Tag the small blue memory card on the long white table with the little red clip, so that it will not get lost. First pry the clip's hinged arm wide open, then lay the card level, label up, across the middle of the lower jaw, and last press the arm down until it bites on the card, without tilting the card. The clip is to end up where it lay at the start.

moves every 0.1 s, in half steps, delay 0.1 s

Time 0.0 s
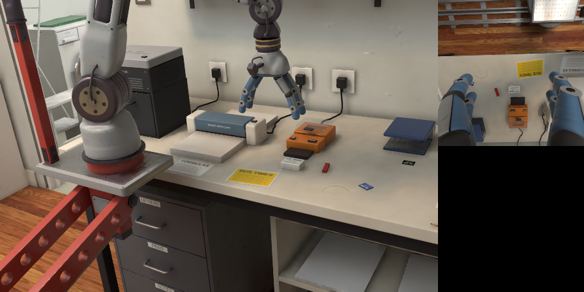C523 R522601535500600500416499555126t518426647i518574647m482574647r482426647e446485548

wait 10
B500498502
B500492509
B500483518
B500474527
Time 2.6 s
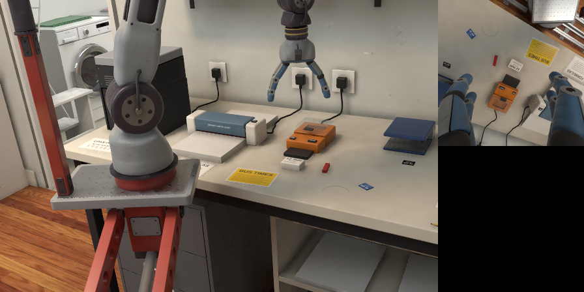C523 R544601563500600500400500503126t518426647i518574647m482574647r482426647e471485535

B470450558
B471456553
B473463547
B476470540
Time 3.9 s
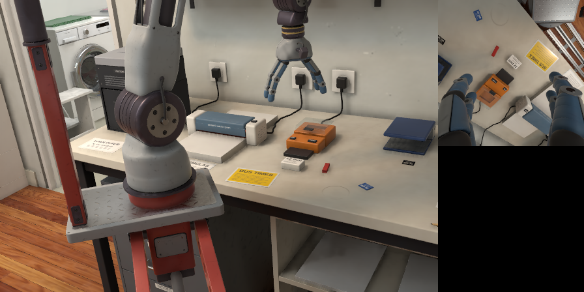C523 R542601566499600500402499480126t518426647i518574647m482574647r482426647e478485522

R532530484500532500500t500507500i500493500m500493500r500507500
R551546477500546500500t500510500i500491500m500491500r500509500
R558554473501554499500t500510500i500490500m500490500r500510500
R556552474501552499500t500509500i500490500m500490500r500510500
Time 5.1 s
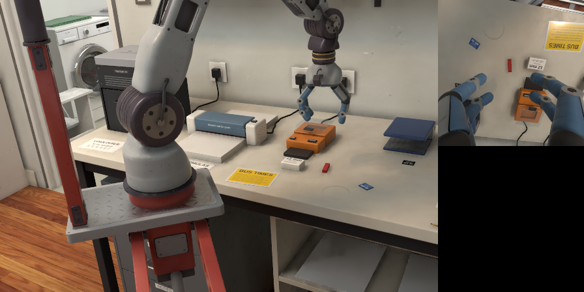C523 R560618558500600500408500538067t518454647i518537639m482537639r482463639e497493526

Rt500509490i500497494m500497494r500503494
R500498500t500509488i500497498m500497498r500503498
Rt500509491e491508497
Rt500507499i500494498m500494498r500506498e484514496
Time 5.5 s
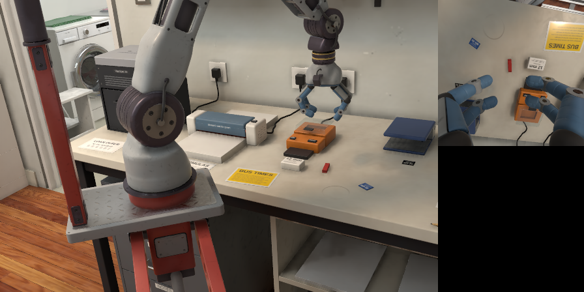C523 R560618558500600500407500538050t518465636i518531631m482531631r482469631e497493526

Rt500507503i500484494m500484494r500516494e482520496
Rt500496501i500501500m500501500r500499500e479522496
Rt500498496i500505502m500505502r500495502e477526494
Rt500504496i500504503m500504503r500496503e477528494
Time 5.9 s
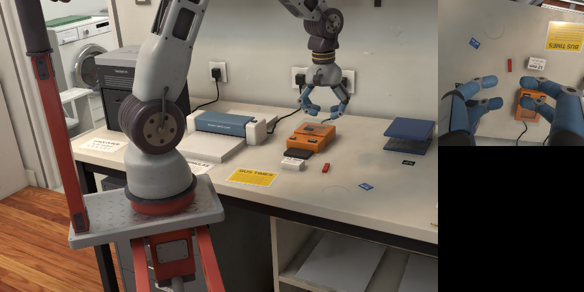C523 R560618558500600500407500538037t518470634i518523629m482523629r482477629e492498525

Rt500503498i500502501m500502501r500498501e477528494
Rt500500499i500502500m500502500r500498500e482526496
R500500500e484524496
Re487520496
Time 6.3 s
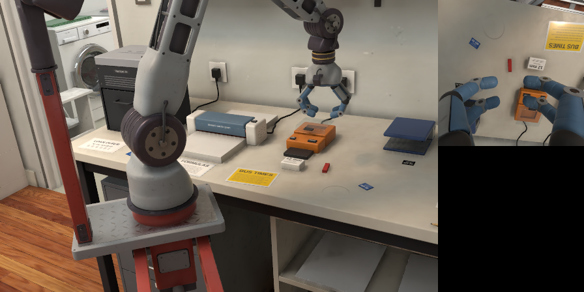C523 R560618558500600500407500538040t518472631i518528631m482528631r482472631e488504524

R500502500
Re496508499
hold
hold
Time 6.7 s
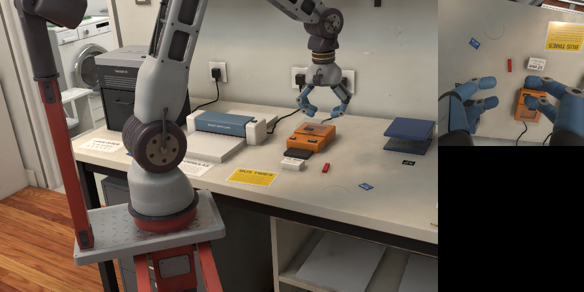C523 R560618558500600500407500538042t518471630i518529630m482529630r482471630e487506524

hold
hold
hold
R500526500511500494500
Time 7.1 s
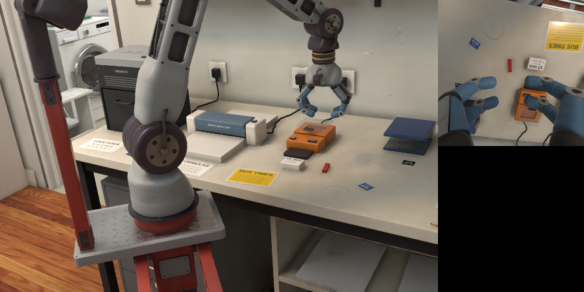C523 R560618558500600500407500538042t518471630i518529630m482529630r482471630e487506524

R499554501524500490500
R499578501528500489500
R501592501524498490500
R501590499516500493500
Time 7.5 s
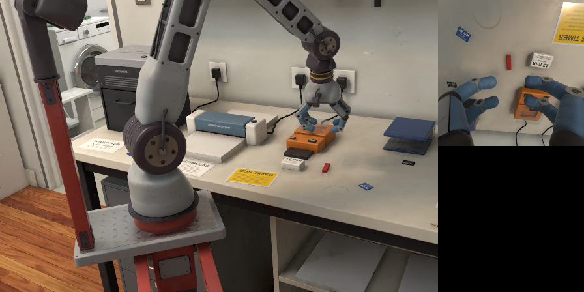C523 R560630559506599516407500538042t518471630i518529630m482529630r482471630e488507522

R499576499
R499556499501500499500
R500538500
R500518500
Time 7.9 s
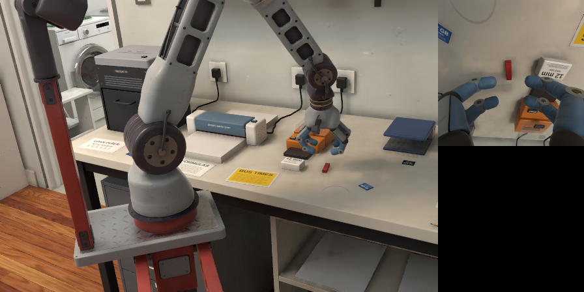C523 R560645559508598520407500538042t518471630i518529630m482529630r482471630e497511525

hold
hold
hold
R503514500t500505500i500497500m500497500r500503500
R506530500t500506500i500495500m500495500r500505500
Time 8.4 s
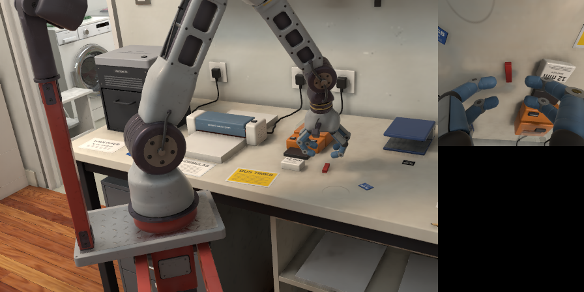C523 R560647559508598520407500538041t518471630i518529630m482529630r482471630e500512525

R504542499i500495500m500495500r500505500
R504546499i500495500m500495500r500505500
R504540499t500501500i500496500m500496500r500504500
R501528499t500501500
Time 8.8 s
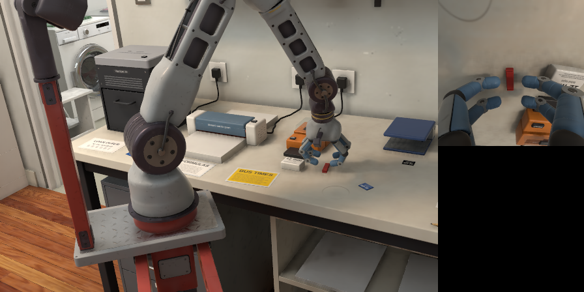C523 R561654559508598520407500538031t518477630i518524630m482524630r482476630e505516527

R499514499t500499499i500498499m500498499r500502499
R500506500t500504498i500491496m500491496r500509496
Rt500502500i500500501m500500501r500500501
Rt500503500i500496499m500496499r500504499
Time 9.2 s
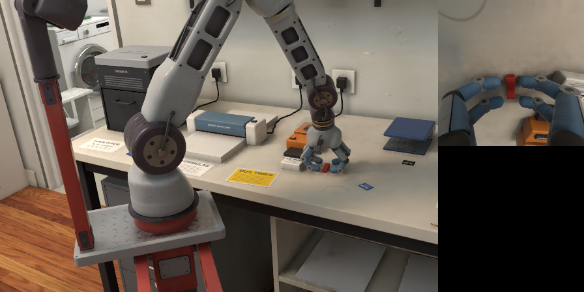C523 R561659559508598520407500538022t518479629i518517628m482517628r482483628e508518528

Rt500499501i500504502m500504502r500496502
R500502500t500499501
R500506500
R500500500i500503501
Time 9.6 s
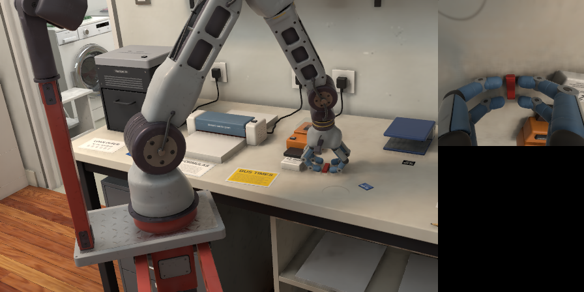C523 R562659559508598520407500538023t518480630i518519630m482519630r482481630e508518528

hold
Rt500499501
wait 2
Ri500502501
hold
R499500501
R499496499t500501500i500501501m500499500r500501500
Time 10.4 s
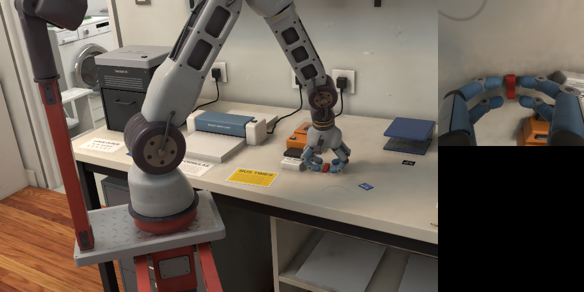C523 R561658559508598520407500538026t518479631i518521630m482521630r482479630e508518528

Rt500505500i500496501m500496500r500504500
R500498500i500495500m500495500r500505500
Rt500504500i500495500m500495500r500505500
Rt500503500i500495500m500495500r500505500
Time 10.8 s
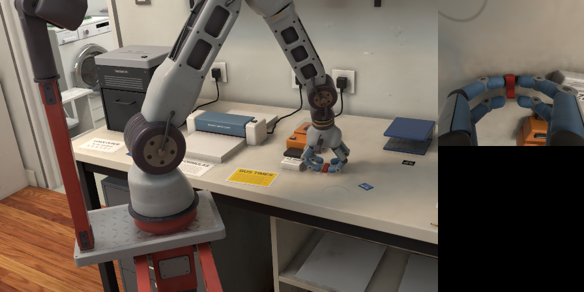C523 R561658558508598520407500538018t518483630i518518631m482517630r482483630e507517528

Ri500495500m500495500r500505500
Rt500503500i500495500m500495500r500505500
Rt500503500i500494500m500495500r500505500
Rt500499500i500500499m500495500r500505500
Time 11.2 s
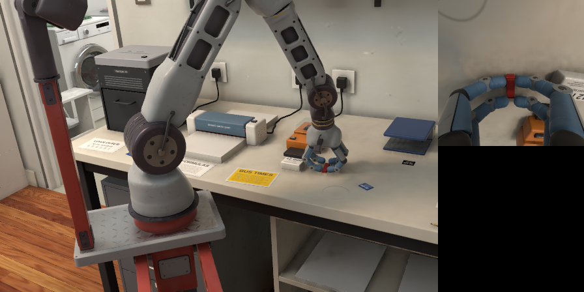C523 R561658558508598520407500538011t518486631i518513631m482511631r482489631e507517528

Rm500495500r500505500
Rt500501499i500498499m500498500r500502500
Rt500506497i500491496m500495496r500505496
Rt500511494i500483491m500487491r500513491
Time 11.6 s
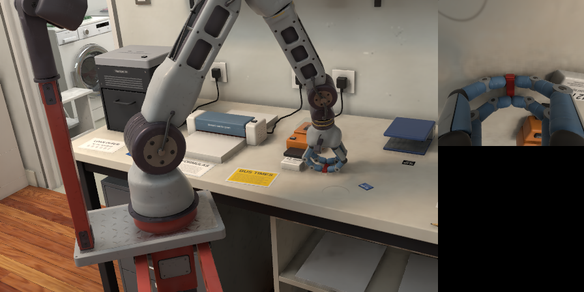C523 R561658558508598520407500538010t518486630i518512631m482507630r482493630e507517528

Rt500515491i500478485m500482486r500518486
R500500500500502500500t500514492i500479486
R504502504496506501500i500478485m500482487r500518487
R509502508490512504500t500514491
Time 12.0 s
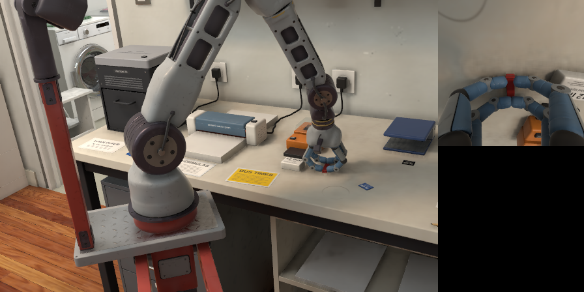C523 R561658558509598520408500539008t518487630i518512631m482506629r482494629e507517528

R511504511487516507500i500477485
R513504510486516509500
R511506511486510509500
R509506514484504507500
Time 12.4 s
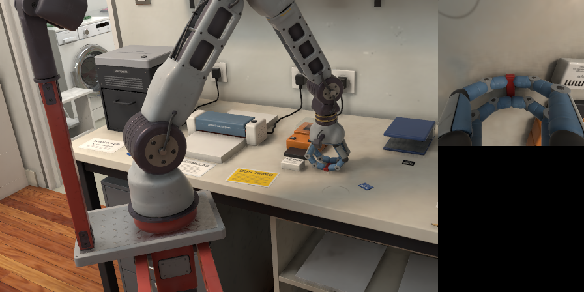C523 R564658560505599510412500548008t518487630i518512631m482506629r482494629e509519532

R506510511483502509500
R503516506482500510500
R500522500480500511500
R499526499479500513500m500483490r500517490
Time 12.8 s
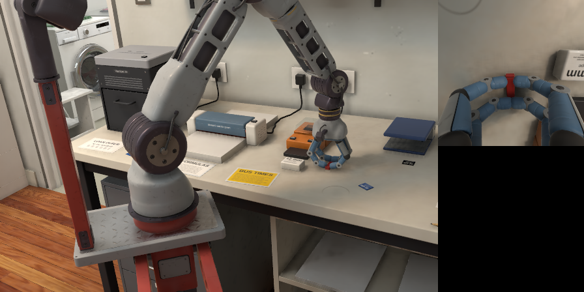C523 R565658562499600497413500549007t518488631i518511631m482505626r482495626e512523537

R496530496477500514500t500512492i500481488m500486494r500514494
R494534492476500516500t500510495i500485492m500489498r500511498
R490538487476500516500t500507496i500489494m500493501r500507501
R487542482477500514500t500504498i500493497m500496504r500503504
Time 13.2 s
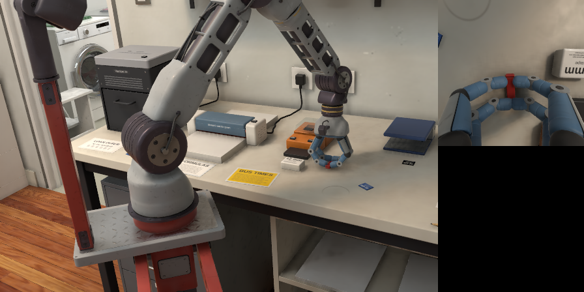C523 R565658562492599485413501549007t518488631i518511631m482506624r482495624e514526540

R484544479477500514500
R483544475476500516500
R481544476479500516500i500493496m500495505r500503505
R483544477482500516500t500501500i500496498m500494505r500504505
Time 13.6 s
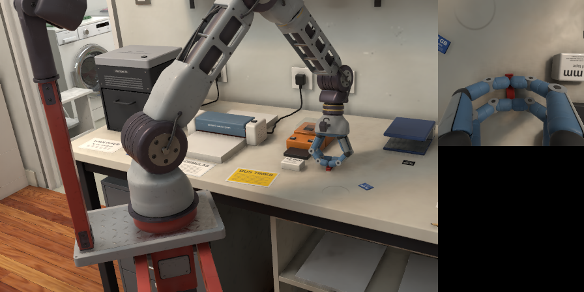C523 R564658560488596475413502549000t518491629i518506629m482507623r482495623e515528544

R484538482t500502499i500497498m500494505r500505505
Ri500496497m500493504r500506504
Rt500503498i500496497r500507503
Ri500495497m500492503r500508503
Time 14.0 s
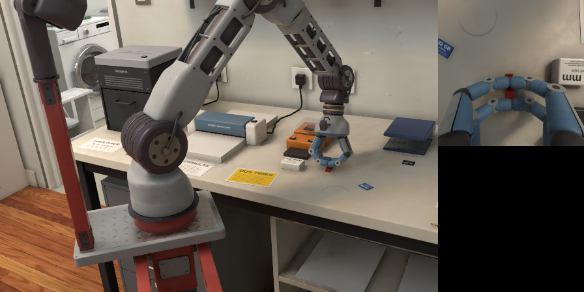C523 R564658558486595471413502549000t518492629i518504628m482506623r482494623e516529544

R501502501500500500500t500503498i500494497m500491503
Rt500504498i500494496m500491502r500509502
Ri500493496m500490498r500510497
Rt500505497i500492495m500489495r500511494
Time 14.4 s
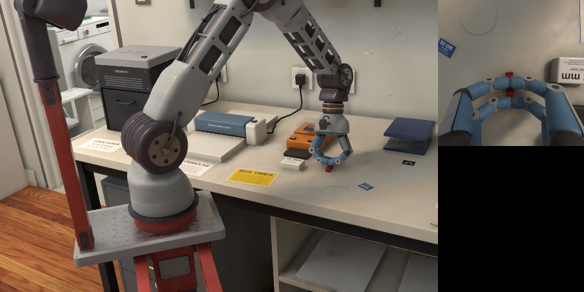C523 R564657559487595472413503549000t518492628i518504628m482505628r482494628e515528544

Rt500505497m500489494r500512494
R497508497t500503498i500495496m500492496r500509496
R497502497501500504500t500499501i500501500m500498500r500503500
R497496497504500504500t500497501i500503501m500500501r500500501
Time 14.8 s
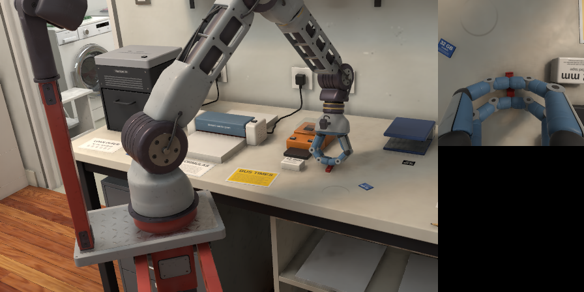C523 R564656559486595473413502549000t518492628i518504628m482505628r482494628e515528544

R499494499511498500500t500494502i500507502m500505502r500495502
R499494499518498493500t500490502i500512502m500512501r500488501
R500494497524498487500t500489502i500515502m500516501r500484501
R500496497527496487500t500492501
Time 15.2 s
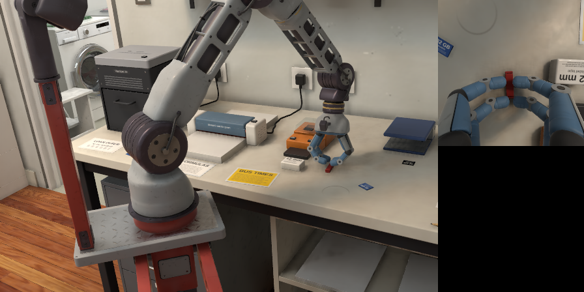C523 R564656559489598482412500548013t518484631i518513630m482513630r482487630e514526541

R500496497528496486500t500496500m500507501
R500496497528498486500m500502500r500498500
R500498497528498486500
R499502496528498486500t500501500m500499500r500501500
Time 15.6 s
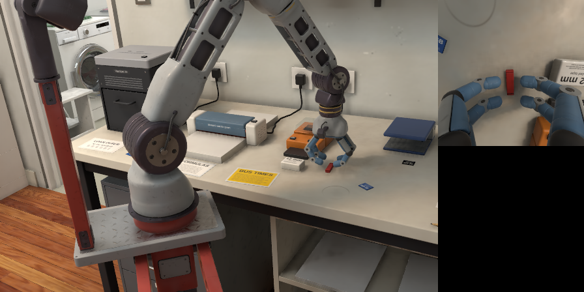C523 R564655559500600502411499546028t518478631i518522631m482523630r482477631e509520534

R497504497524500487500
R500504497518500490500i500499500
Rm500499500r500501500
hold
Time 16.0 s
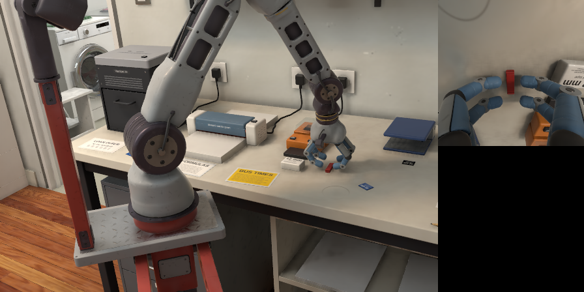C523 R564656558509598518411500545027t518479631i518522631m482522630r482478631e507517528

hold
hold
R499508499503500497500
R497514497503502497500
R500512497
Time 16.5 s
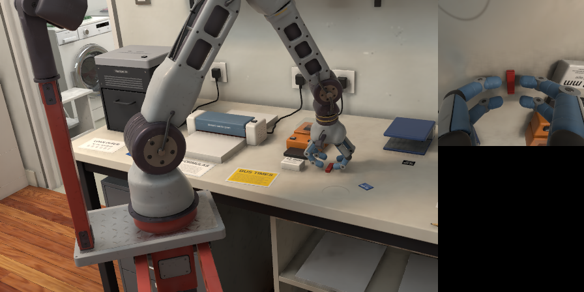C523 R564657558510598519411500545026t518479631i518521631m482521630r482479631e508517528

R500506500
R500502500501500499500
hold
hold
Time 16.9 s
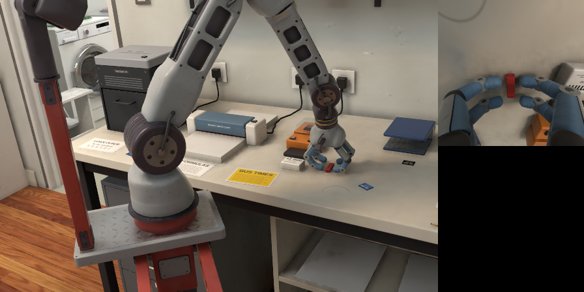C523 R564658558511598519411500546026t518479631i518521631m482521630r482479631e508518528

Rt500501500i500498500m500499500r500502500
Rt500505500i500495500m500495500r500505500
Ri500495500
Rt500504500i500495500m500495500r500505500
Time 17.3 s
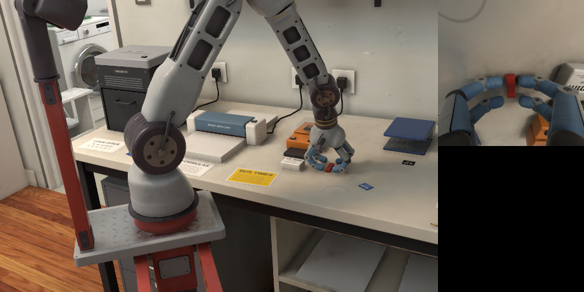C523 R564658558511598520411500546019t518483631i518517631m482518630r482482631e508518528

Rt500503500i500495500m500495500r500505500
Rt500503500i500495500m500495500r500505500
Rt500503500i500495500m500495500r500505500
Rt500499500i500499500m500495500r500505500
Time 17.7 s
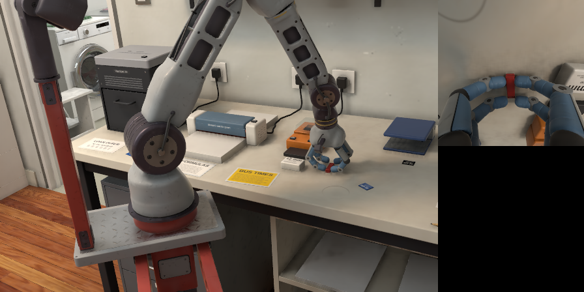C523 R564658558511598520411500546011t518486631i518513631m482512630r482488631e508518528

Rm500495500r500505500
Ri500500499m500495500r500505500
Rm500495500r500505500
Rt500504498i500494498m500497498r500504498
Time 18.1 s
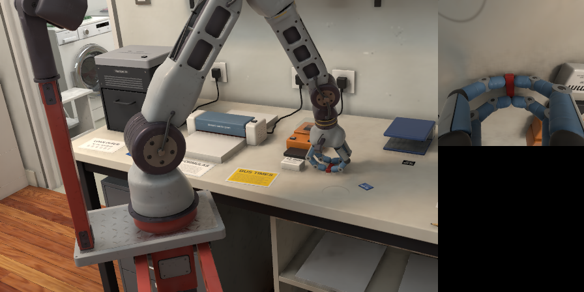C523 R564658558511598520411500546012t518484631i518513631m482507631r482493631e508518528

Rt500510495i500487493m500490492r500511492
Rt500514491i500480487m500483486r500517486
R501502501499500501500t500514492i500480487m500483487r500517487
R506504511490500507500t500515492i500479486m500482488r500518488
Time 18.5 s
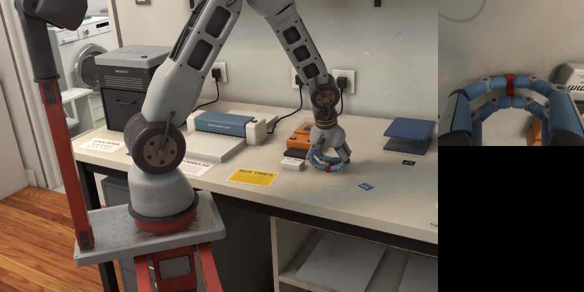C523 R564658558510598519411500546008t518486630i518511630m482505628r482495629e508518528

R510506521480500511500
R511506523477500511500i500478485
R509508517480500509500r500518487
R504512510482500510500
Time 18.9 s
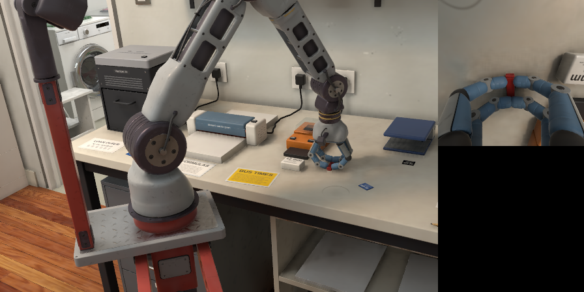C523 R566658562503600507411500546008t518487631i518511631m482505629r482495629e510520533

R501516504482500510500
R500522500479500510500
R499526499477500511500
R497532494476500513500
